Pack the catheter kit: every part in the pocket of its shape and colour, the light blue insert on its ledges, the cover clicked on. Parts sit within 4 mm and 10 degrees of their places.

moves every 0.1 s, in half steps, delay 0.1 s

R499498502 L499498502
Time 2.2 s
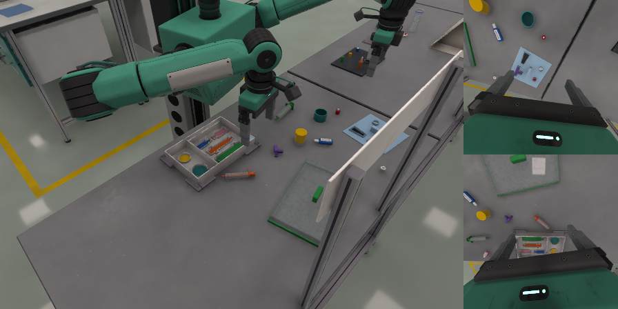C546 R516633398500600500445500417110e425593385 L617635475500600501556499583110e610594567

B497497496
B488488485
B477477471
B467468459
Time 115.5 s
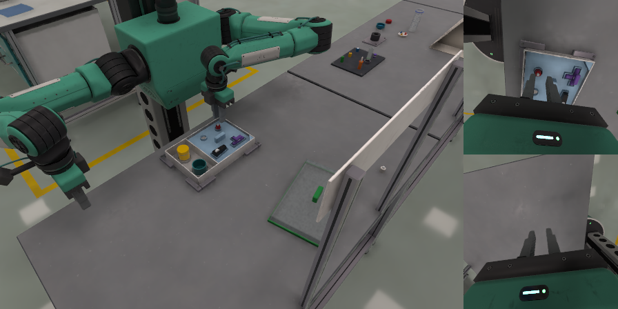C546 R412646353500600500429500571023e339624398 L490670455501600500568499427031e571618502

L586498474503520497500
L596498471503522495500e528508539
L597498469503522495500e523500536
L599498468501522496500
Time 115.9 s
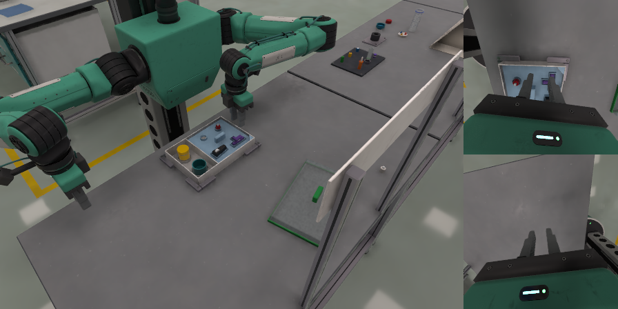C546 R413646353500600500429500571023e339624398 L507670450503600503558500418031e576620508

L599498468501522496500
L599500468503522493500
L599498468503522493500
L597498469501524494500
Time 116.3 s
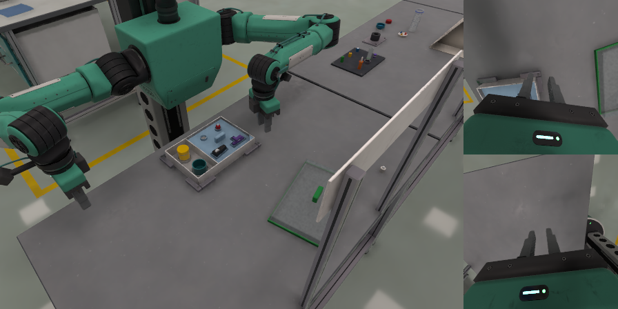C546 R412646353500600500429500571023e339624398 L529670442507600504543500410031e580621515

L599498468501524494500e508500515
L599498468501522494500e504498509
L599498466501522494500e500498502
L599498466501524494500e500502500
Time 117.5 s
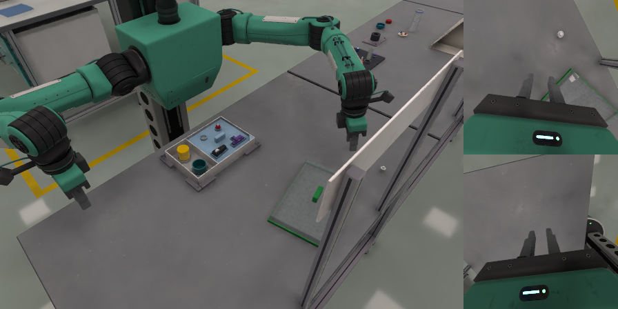C546 R412646353500600500429500571023e339625398 L595670420520598500493501400031e579622513

L589514469497522495500
L576516472499518494500
L553516479499512494500
L532512486497508497500
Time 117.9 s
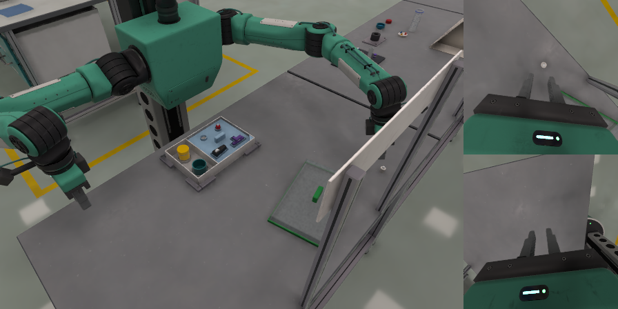C546 R413646353500600500429500571023e339625398 L614673413523597496478502403031e574624504

L513506495
L504500499
hold
hold
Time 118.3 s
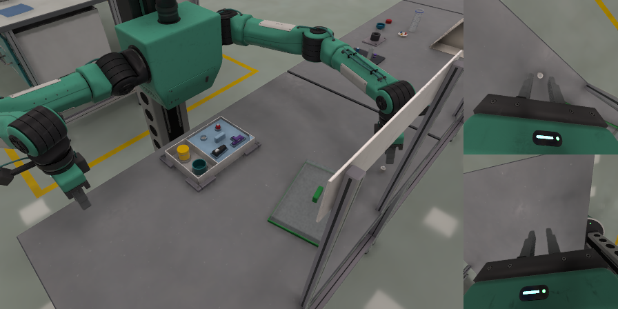C546 R412646353500600500429500571023e339625398 L619674411524597495474501403031e572626501

hold
hold
L499510502
L499524502
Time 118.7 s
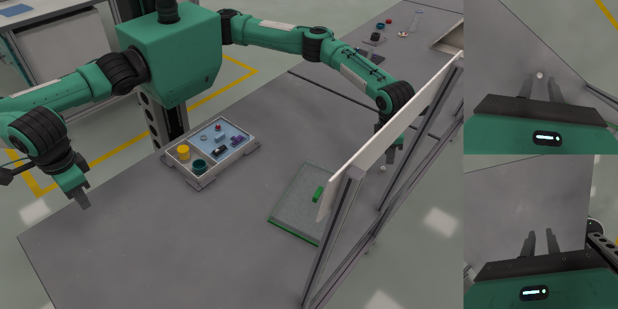C546 R412646353500600500429500571023e339625398 L619675411524597494474501403031e572626501

L499538504
L501542504
L500538502
L499528502500500500497
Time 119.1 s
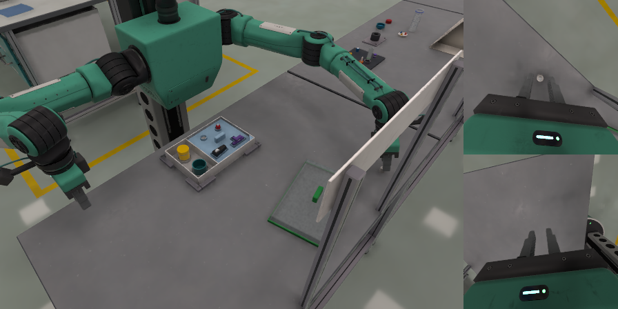C546 R412646353500600500429500571023e339625398 L619683411524597495474501403031e573630502

L499518502
L499508504
L499502504500500500497
hold
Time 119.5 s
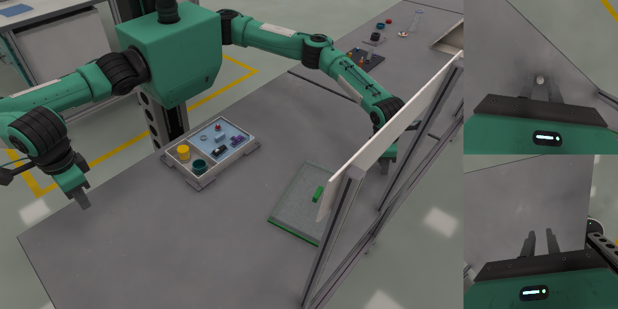C546 R412646353500600500429500571023e339625398 L618687411524597495474501403025e573632501

L500498502498500500497
hold
L499498504500500500497
hold
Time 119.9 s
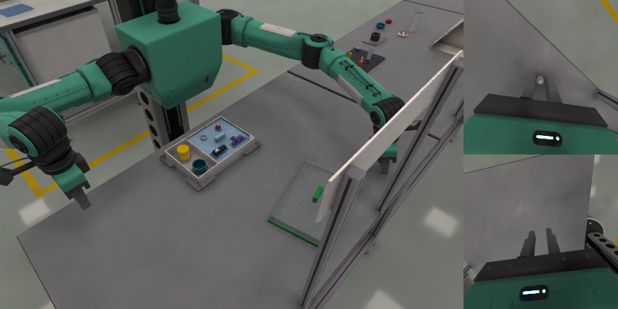C546 R412646353500600500429500571023e339625398 L619687411524597494474501403019e573633502

L499498504500500500497
L500498502
L500498502500500500497
hold
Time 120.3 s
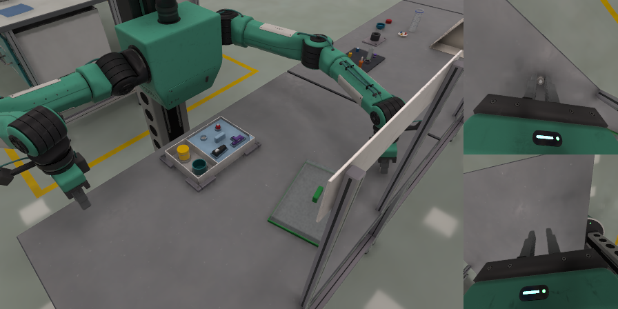C546 R412646353500600500429500571023e339625398 L619687411524597494474501403014e573633502

L499498504500500500497
hold
hold
L499498502500500500496
L499498502500500500508
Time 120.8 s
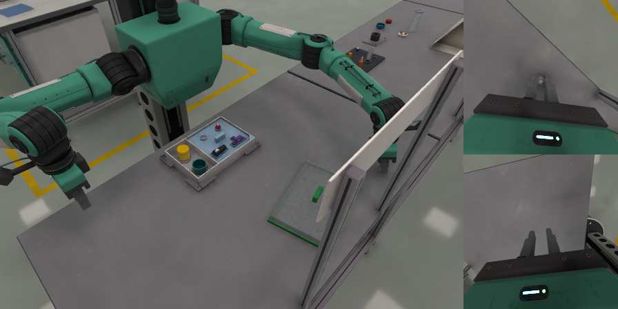C546 R412646353500600500429500571023e339625398 L618687411524597495474501403014e573633501

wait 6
L499498504
hold
hold
hold
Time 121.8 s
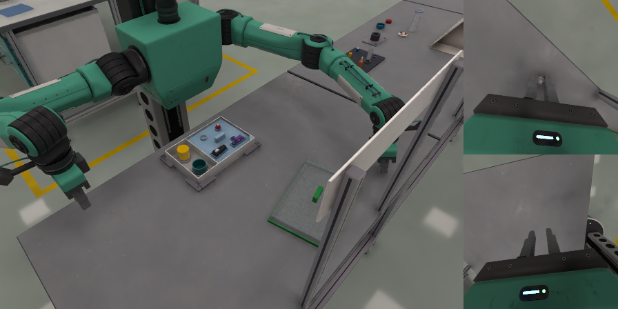C546 R412646353500600500429500571023e339625398 L618687411524597495474501403014e573633501

L499488504
L499476504
L501458504e493478496
L497446503e492470492
L485438506e496468501
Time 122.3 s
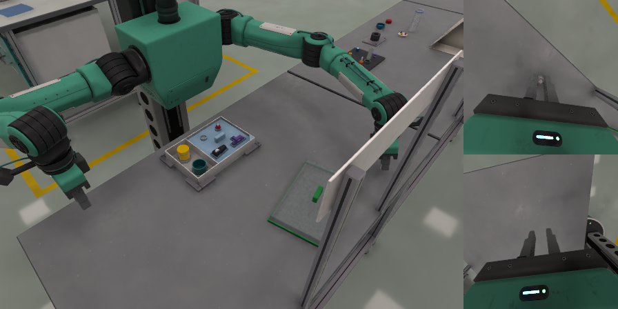C546 R412646353500600500429500571023e339624398 L619682411524597495474501403014e573630502

L469440509
L448454516
L425468520
L407484526
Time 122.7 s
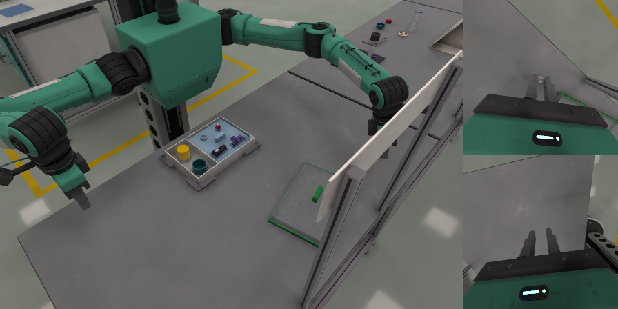C546 R412646353500600500429500571023e339625398 L612670412524597495474501403014e575623506

L396494529e518490535
L392500529e512488526
L389500528
L389500528
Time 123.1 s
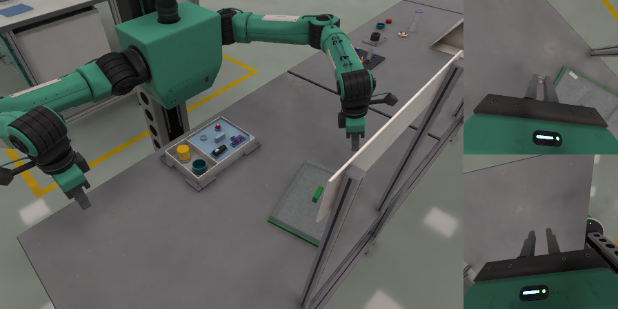C546 R412647353500600500429500571023e339625398 L588669418525597494474501403014e580620515

L389498528
L391500528
L389500528e493494489
L389500528e490492484
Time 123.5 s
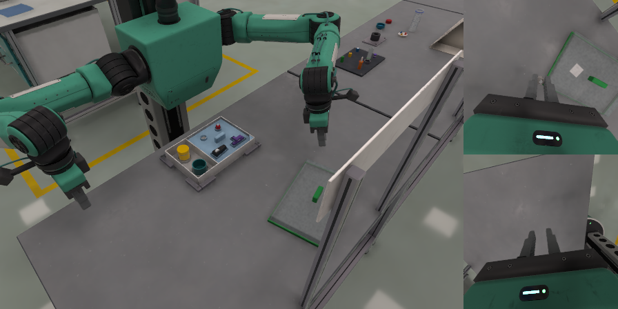C546 R412646353500600500429500571023e339625398 L567668423524597494474501403014e580619515

L389500528e486494477
L389500528e483496471
L391498528e480494468
L391498528e474494461
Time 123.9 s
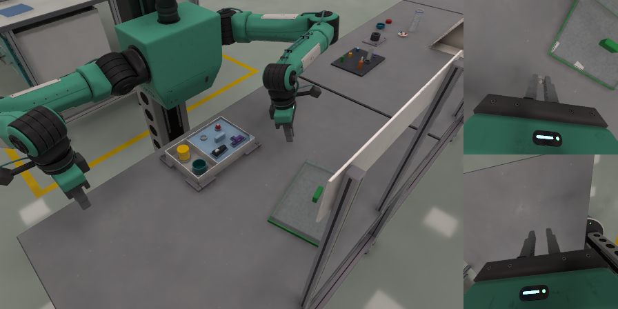C546 R412646353500600500429500571023e339624398 L540669429524597494474501403014e577617510

L391498528e472494459
L391500528500502500500
L391500528
L391498528
